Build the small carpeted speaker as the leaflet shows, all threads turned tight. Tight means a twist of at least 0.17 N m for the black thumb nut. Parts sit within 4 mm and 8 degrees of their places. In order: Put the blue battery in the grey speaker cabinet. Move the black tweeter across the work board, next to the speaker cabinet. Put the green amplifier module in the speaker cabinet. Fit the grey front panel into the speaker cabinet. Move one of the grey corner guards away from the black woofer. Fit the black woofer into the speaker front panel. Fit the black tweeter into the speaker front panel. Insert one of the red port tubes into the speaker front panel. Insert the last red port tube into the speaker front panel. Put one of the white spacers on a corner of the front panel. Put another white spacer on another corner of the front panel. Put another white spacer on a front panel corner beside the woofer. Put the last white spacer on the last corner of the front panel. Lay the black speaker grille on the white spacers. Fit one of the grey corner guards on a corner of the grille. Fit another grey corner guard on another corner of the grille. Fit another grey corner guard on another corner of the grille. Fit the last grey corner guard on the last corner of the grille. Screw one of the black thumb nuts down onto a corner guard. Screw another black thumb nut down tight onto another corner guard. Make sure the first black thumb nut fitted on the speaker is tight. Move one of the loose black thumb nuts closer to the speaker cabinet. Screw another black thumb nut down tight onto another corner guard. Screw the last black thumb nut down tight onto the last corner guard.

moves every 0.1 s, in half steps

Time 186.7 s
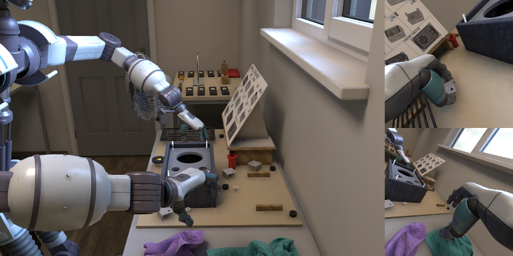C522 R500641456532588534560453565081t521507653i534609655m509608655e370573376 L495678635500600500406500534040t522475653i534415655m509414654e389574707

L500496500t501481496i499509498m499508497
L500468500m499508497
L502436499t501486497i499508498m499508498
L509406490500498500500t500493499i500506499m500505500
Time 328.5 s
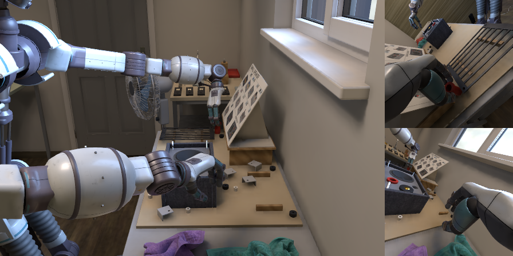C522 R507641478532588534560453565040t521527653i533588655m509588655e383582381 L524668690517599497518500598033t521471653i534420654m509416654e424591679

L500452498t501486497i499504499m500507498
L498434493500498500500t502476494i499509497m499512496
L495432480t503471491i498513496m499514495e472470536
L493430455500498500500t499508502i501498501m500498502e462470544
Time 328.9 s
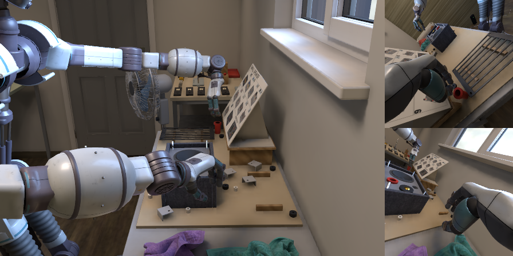C522 R507641478532588534560453565040t521527653i533588655m509588655e383582381 L523654687517599498517499598000t524446647i532429651m508429650e420586685

L491428428498496500500t498514506i501497503m501497504e456474545
L486432408498496500500t498512506m501498504e457480539
L484438397498496500500i500503501m500503501e464484530
L482450388498494500500t500494500i500505500m500505500e472488522
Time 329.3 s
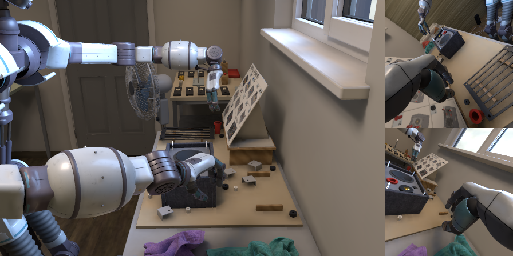C522 R507641478532588534560453565040t521527653i533588655m509588655e383582381 L521641668517598499514499599013t521460653i533426655m509427655e411581693

L483458387498494500500t500493500i500506500m500506500e480492516
L483460385498494500500i500506500m500505500e487492509
L482468382498494501500t500495500i500506500m500506500e495496505
L482470380496494501500t500495500i500505500m500505500e502496500
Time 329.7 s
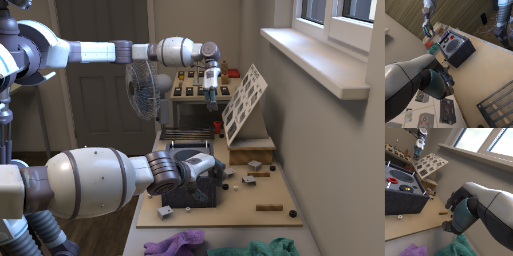C522 R507641478532588534560453565040t521527653i533588655m509588655e383582381 L517633643517599500509499600000t522453653i534433655m509433655e408579696

L482472380496494499500t500495500e507498496
L484472381498492500500t501492497i499505498m499504498e512498493
L483476378498492500500t501485495i498508497m499507496e517498488
L483484378498494500500t502483494i498509497m499508496e523500483
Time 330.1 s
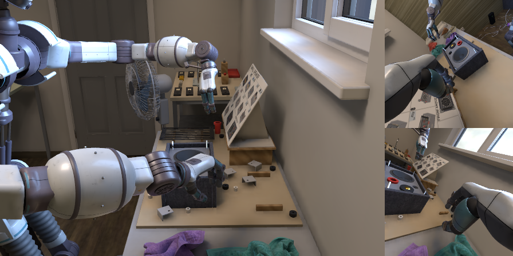C522 R507641478532588534560453565040t521527653i533588655m509588655e383582381 L513628618517599500504499600000t521448652i533436654m509437654e411578694

L484480381498494500500t501486495i499507497m499506497e526498480
L482486380498494500500t501495498i500503499m500502499e533502475
L480490380498492500500t500499500i500501500m501500500e536504472
L481492378498492500500t500499500i499500500m501500500e539502466
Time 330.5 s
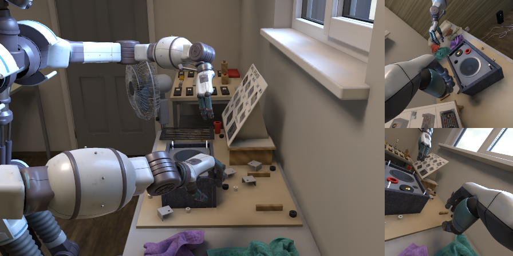C522 R507641478532588534560453565040t521527653i533588655m509588655e383582381 L510625592517599501498499600000t522449653i534436655m509436654e417578689

L483494378498494500500t500499499i499501499m499500500e543502461
L480502380498494500500t500499499i500500499m499500500e546504456
L480508380498494500500t500498499i500501499e547508452
L482512380i500502500m500501500e548510448
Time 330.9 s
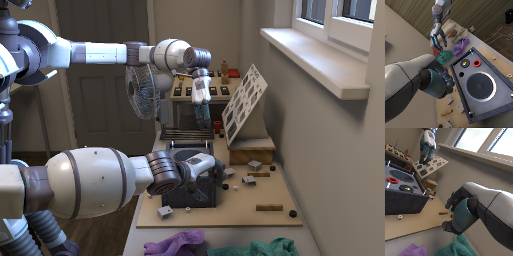C522 R507641478532588534560453565040t521527653i533588655m509588655e383582381 L506626567517599502494499600000t522449652i534436654m508436654e427578680

L481524384498496500500t500497500e549514444
L483540395498496500500e543522445
L487554412499496498500m500501499e533528450
L493556445t500499499i499501499e516528467
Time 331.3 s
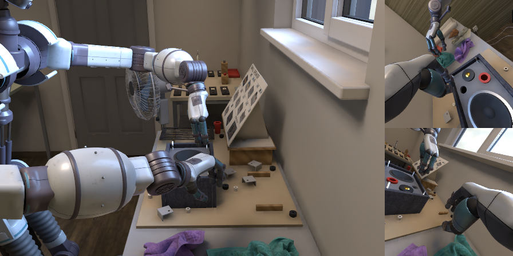C522 R507641478532588534560453565040t521527653i533588655m509588655e383582381 L503635546517598502491499600000t522449653i534436655m509436654e437582668

L496552476
L499530496t500498499
L498516501
L500506502500500500500i500502500
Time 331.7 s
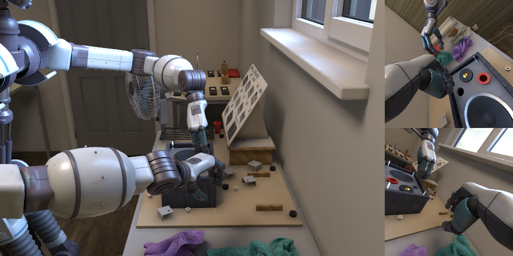C522 R507641478532588534560453565040t521527653i533588655m509588655e383582381 L503641544518598502491500600000t521449653i533436654m509436654e437586666

hold
hold
hold
L492498531i499501499
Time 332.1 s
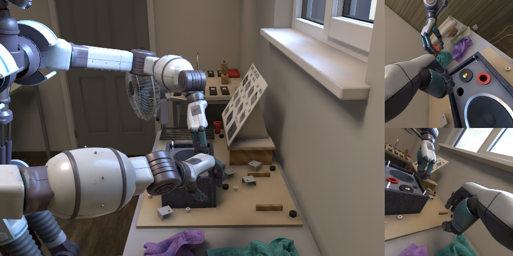C522 R507641478532588534560453565040t521527653i533588655m509588655e383582381 L503641544517598502491500600000t521449653i534436655m509436654e437586665

L485498562t500505501i500493501m501493501
L479498594500502500500t500520502i501483502m501484501
L479498608500504502500t500527501i501470501m501470502e438488575
L485498618500504502500t500525499i500477499m500475500e432484576
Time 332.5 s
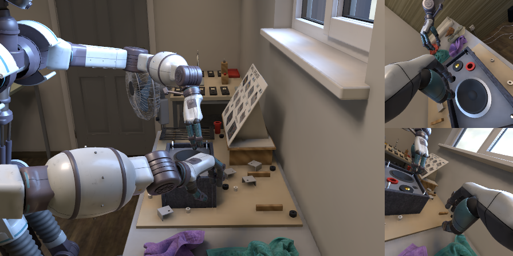C522 R507641478532588534560453565040t521527653i533588655m509588655e383582381 L498640564518598501492500600036t521470654i535414656m510414656e427585678

L489500619500504502500i499485498e431486569
L493500620500506500500t500507499i499494499e431488563
L499500621502506500500e435488556
L505500623501506502500e441486547
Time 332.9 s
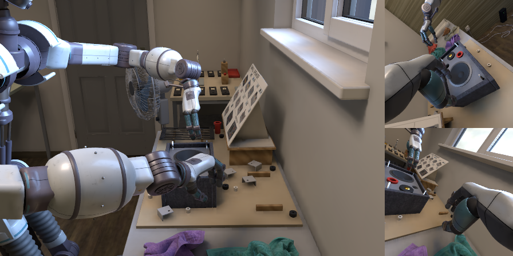C522 R507641478532588534560453565040t521527653i533588655m509588655e383582381 L497640590518598501496500600055t521480653i533404655m509404655e412582692

L505502621501506502500e445488540
L509504620502506500500e450490535
L512504618502506500500e456490528
L516508619501506502500e464492522
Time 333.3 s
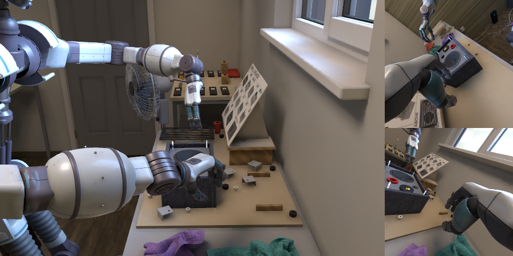C522 R507641478532588534560453565040t521527653i533588655m509588655e383582381 L499641615518598500501500600056t521480653i533404655m509404655e401580700

L520504618500506502500e471492518
L520510618502506500500e478496513
L522512617502506500500e485498509
L529512616502504500500e495498503
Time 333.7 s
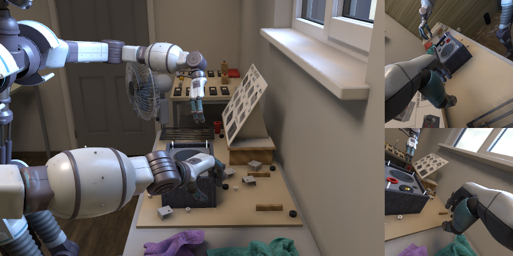C522 R507641478532588534560453565040t521527653i533588655m509588655e383582381 L503642640518598498506501600056t521480653i533404655m509404655e396579703

L531516617502504500500e503502497
L534520613502506500500e513506491
L536522612502506500500e524510485
L538528611e533510482
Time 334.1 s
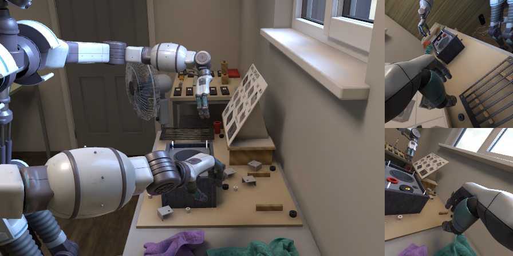C522 R507641478532588534560453565040t521527653i533588655m509588655e383582381 L510646665517598497510501599056t521480653i533404655m509404655e398580701

L543530608502504500500e544512474
L547532602e557512463
L546536590504504501500
L538528569
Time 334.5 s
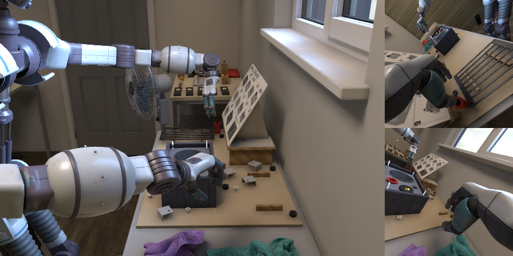C522 R507641478532588534560453565040t521527653i533588655m509588655e383582381 L519653686517598496513502599056t521480653i533404655m509404655e409583694

L528524546
L518514525
L508504510
L502502500
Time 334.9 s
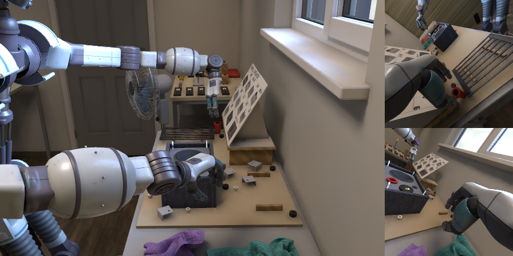C522 R507641478532588534560453565040t521527653i533588655m509588655e383582381 L521655691517598497513501599056t521480653i533404655m509404655e417585688

L500502500
hold
hold
hold
L506520501
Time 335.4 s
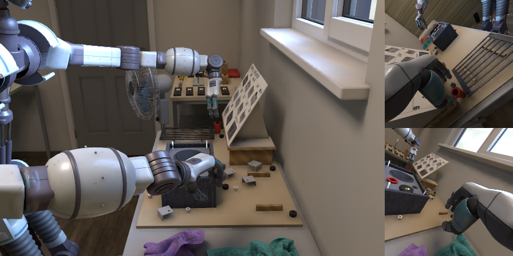C522 R507641478532588534560453565040t521527653i533588655m509588655e383582381 L522656691517599498513500599056t521480653i533404655m509404655e416585688

L510540502500502500500
L513554499
L513552497
L511544499
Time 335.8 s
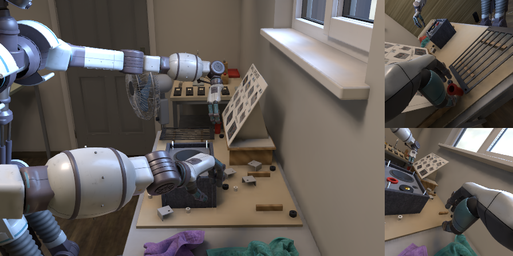C522 R507641478532588534560453565040t521527653i533588655m509588655e383582381 L524665691517599497514501599056t521480653i533404655m509404655e422589682

L506534500
L502520500
hold
hold
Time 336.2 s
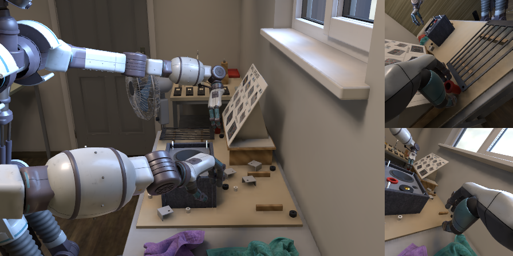C522 R507641478532588534560453565040t521527653i533588655m509588655e383582381 L525670691517599497513500599056t521480653i533404655m509404655e425591678

hold
L500502498t500498500i500502500m500502500
Lt500494500i500505500m500505500
L500502500i500505500m500505500
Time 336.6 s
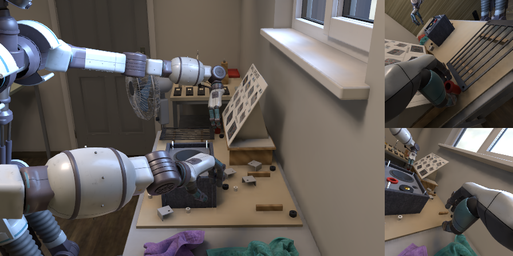C522 R507641478532588534560453565040t521527653i533588655m509588655e383582381 L525670690517599498514500599049t521477653i533407655m509408655e425591678

Li500506500m500505500
Lt500496500i500506500m500505500
Li500506500m500505500
Lt500497500i500506500m500505500
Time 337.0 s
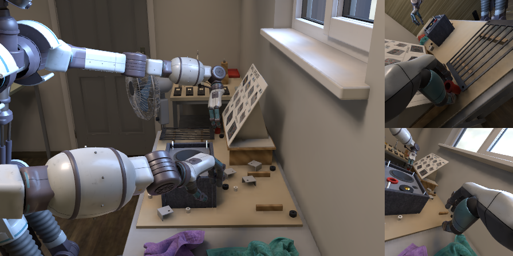C522 R507641478532588534560453565040t521527653i533588655m509588655e383582381 L525670691517599498514500599038t522473653i533415655m509414655e425591678

Lt500496500i500506500m500505500
Li500506500m500505500
Lt500496500i500506500m500505500
Lt500495499i500503499m500503499
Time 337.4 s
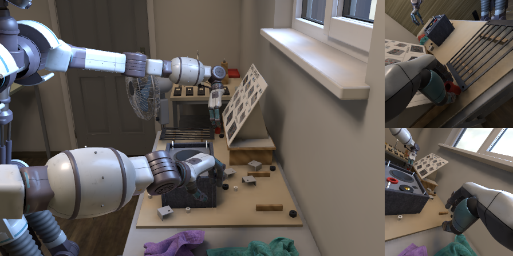C522 R507641478532588534560453565040t521527653i533588655m509588655e383582381 L525670691517599498514500599031t522471653i534421655m509418655e425591678

Lt501483496i499507497m499507497
L500496500t502472492i498511496m499512495
L500476500t502470491i498512496m499514494
L500452498t502470491i498512496m499516494e483474527
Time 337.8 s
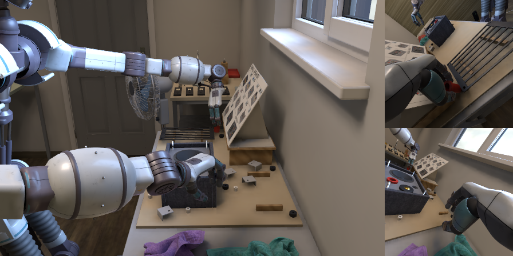C522 R507641478532588534560453565040t521527653i533588655m509588655e383582381 L525667690517599498514500599027t522468653i533422654m509418654e424591679

L498436493t502471491e477466535
L494432482e470470536
L492428457500498500500e459474541
L491432438e455476538
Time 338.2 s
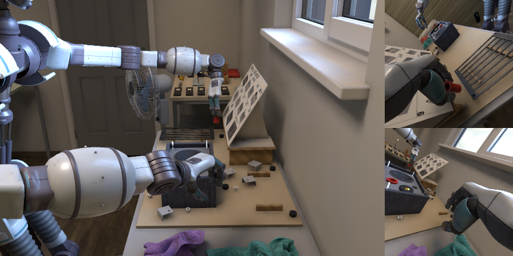C522 R507641478532588534560453565040t521527653i533588655m509588655e383582381 L524652684517599499513499599027t522468653i533422654m508418654e417584688

L493458453498498500500
hold
L500502500
hold
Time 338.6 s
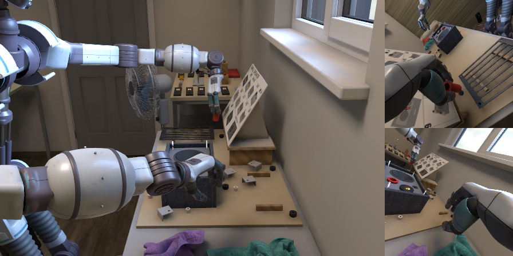C522 R507641478532588534560453565040t521527653i533588655m509588655e383582381 L523649680517598498512500599027t522468653i533422654m508418654e414582691

L500494502
L492468500
L485438494
L478418472500498498500t501472491
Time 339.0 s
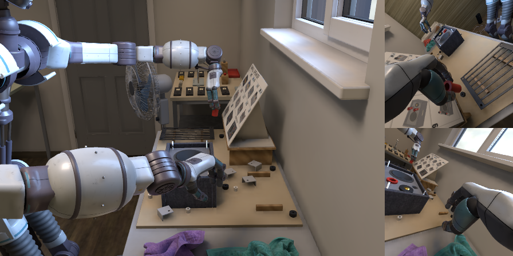C522 R507641478532588534560453565040t521527653i533588655m509588655e383582381 L521640679518598498512500599027t522468653i533422654m508418654e412580693

L473418442e461468534
L473432411500496498500e464472528
L478448391500496498500e472482520
L480460380499496498500e480490514
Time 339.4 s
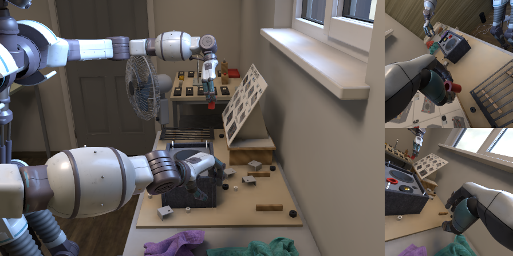C522 R507641478532588534560453565040t521527653i533588655m509588655e383582381 L516627660520598500509498600027t522468653i533422654m508418654e404574699

L479474375499494498500e490496508
L482480374499494496500e495498503
L482482374499494496500e505498497
L480490371499494496500t500472491e515502491
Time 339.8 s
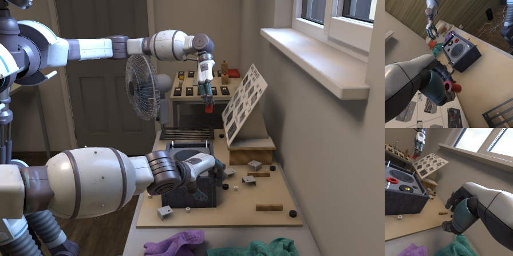C522 R507641478532588534560453565040t521527653i533588655m509588655e383582381 L512623634522598502504497600027t522468653i533422654m508418654e403574700

L483492370499494496500e520502486
L485494371499494496500e527502482
L485500371499494496500e534504478
L485506371501494496500e540508471
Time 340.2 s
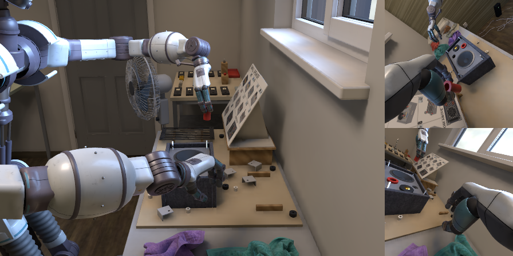C522 R507641478532588534560453565040t521527653i533588655m509588655e383582381 L509622607524597505499496600027t521468653i533423654m508418655e409574696

L484506372501494496500e546506466
L484506372499494496500e549506461
L484516372501496496500e554510456
L486516373501496496500e558510449
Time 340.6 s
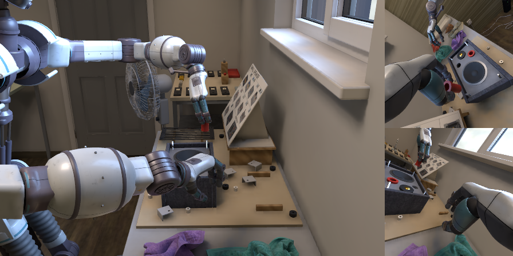C522 R507641478532588534560453565040t521527653i533588655m509588655e383582381 L506624580527596507495494600027t521468653i533423654m508418655e420575687

L486522375501494496500e558512442
L485532377501494496500e557518438
L487540379501496496500e556522433
L488556392e551530434
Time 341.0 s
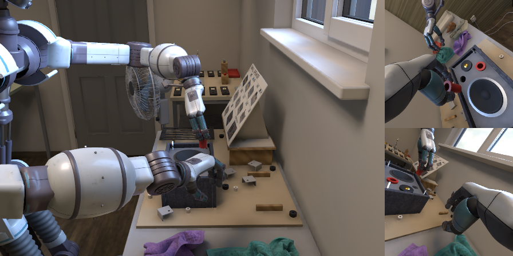C522 R507641478532588534560453565040t521527653i533588655m509588655e383582381 L504631554528595510491493599027t521468653i533423654m508418655e432578674

L490564409500498498500e540536440
L494566443499498498500e522536460
L498554475499498498500
L499538496
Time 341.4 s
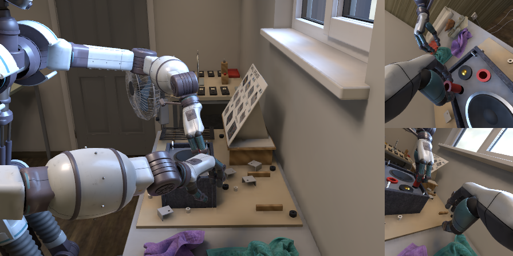C522 R507641478532588534560453565040t521527653i533588655m509588655e383582381 L502644543529595511489492599027t521468653i533423654m508418655e438585665

L500516500i499511497m500517493
hold
hold
hold
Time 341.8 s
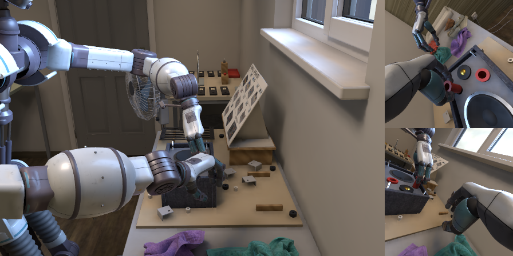C522 R507641478532588534560453565040t521527653i533588655m509588655e383582381 L503645543529595510489493599027t521468653i534423654m509418655e438586664

hold
L501498502508500500500
L502496500518500500500
R500500500 L503500495524500502500
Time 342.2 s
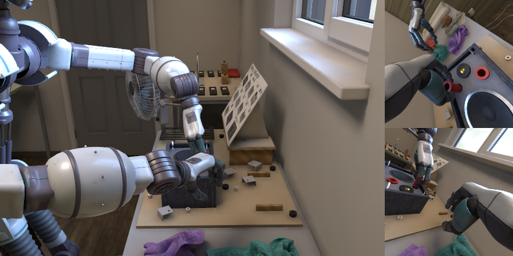C522 R507641478532588534560453565040t521527653i533588655m509588655e383582381 L503644544529594518489485598027t521468653i534423654m509418655e440585662

L503506488526500502500
L500510490524498502500
L500508492518500500500
L500510494
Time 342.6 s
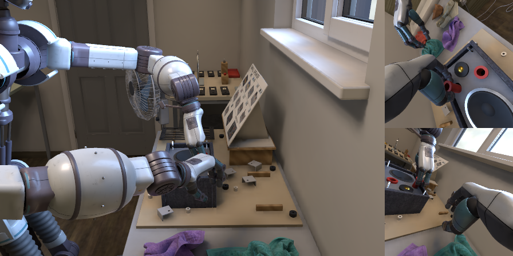C522 R507641478532588534560453565040t521527653i533588655m509588655e383582381 L503646542527591532490470595027t521468653i534423654m509418655e446581654

L501506496502500500500
L501506494
L502506492
L500506490
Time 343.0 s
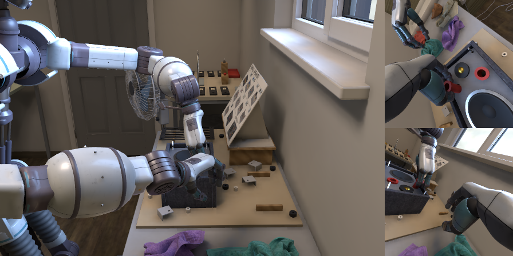C522 R507641478532588534560453565040t521527653i533588655m509588655e383582381 L503647541527591532489470595027t521468653i534423654m509418655e447582652

L502504492
L500500498492500500500
L499498506484500498500
L498498510480500497500
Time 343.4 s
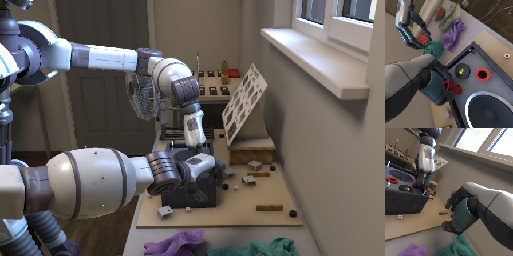C522 R507641478532588534560453565040t521527653i533588655m509588655e383582381 L503648541528592526489476597023t521465652i533425654m509418654e446583654

L499496512480500497500
L499500514482500500500
L499502512486500499500e478508532
L499502512488500499500t502475492m499518492e481504526
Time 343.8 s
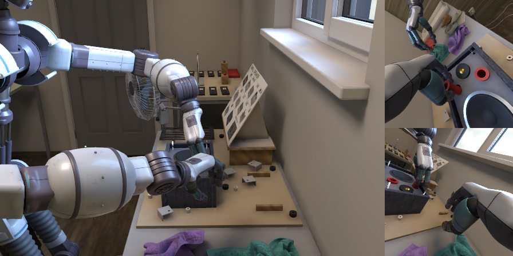C522 R507641478532588534560453565040t521527653i533588655m509588655e383582381 L503647543529594515489488599023t521465652i533425654m509418655e440586661

L500504510490500500500
L500506510492500500500
L498508508494500499500
hold
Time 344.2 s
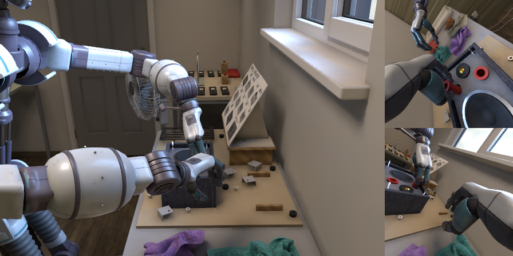C522 R507641478532588534560453565040t521527653i533588655m509588655e383582381 L503647544530595509489494599023t521465652i533425653m508419654e437588665

hold
hold
L500518502
L500528502
L501536502
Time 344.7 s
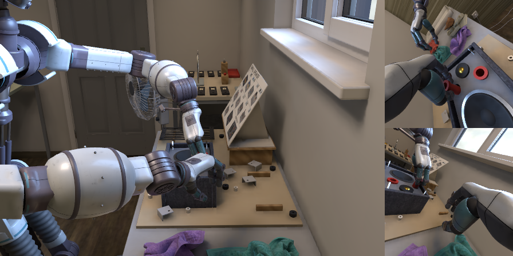C522 R507641478532588534560453565040t521527653i533588655m509588655e383582381 L503649544530595509488494599019t519463651i533425654m508422652e437589665

L504532501t504475493i498512497m500515495
Lt505474492i498513496m500512497
L505524503
hold
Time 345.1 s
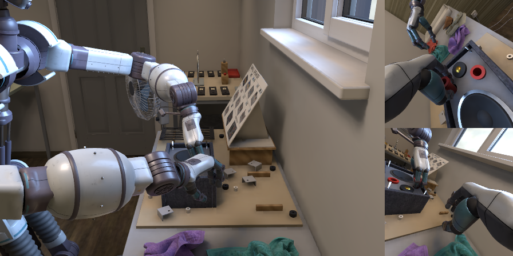C522 R507641478532588534560453565040t521527653i533588655m509588655e383582381 L503652544530595510489494599019t521463652i534424654m509423653e437590665

hold
L501504502
L500502500
L500502500
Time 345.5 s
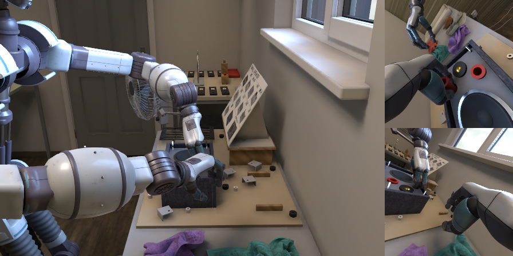C522 R507641478532588534560453565040t521527653i533588655m509588655e383582381 L503652544530595510489494599019t521463652i534424654m509423654e437590665

L497502497
L495504495
L493504494498500501500t502478493i498513496
L497502497495500505500t502482495i498511497m499509496
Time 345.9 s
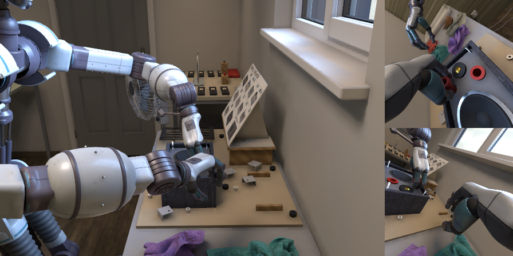C522 R507641478532588534560453565040t521527653i533588655m509588655e383582381 L502653543530595509488494599019t521463652i534424654m509423654e437591665

L500502498492500508500t502479494i498512496m499511496
L504502501491500512500t501483496i498509497m500508497
L505502505488500514500
L507502506488502514500t502479494i498510497m500509496
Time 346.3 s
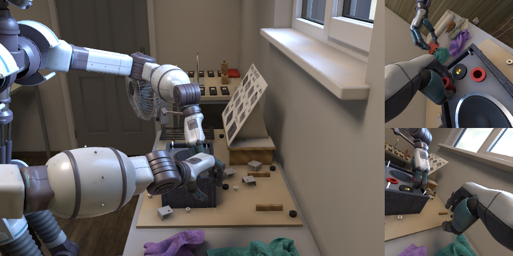C522 R507641478532588534560453565040t521527653i533588655m509588655e383582381 L502653543522597503489500599019t520464653i534425654m509424654e436592666

L507504506486500513500t502482495i498508497m499508497
L507504506486500513500t502480494i498509497m499508496
L509504506488500514500t502477493i498511496m499510496
L509506506491500512500t502475492i498512496m500511495
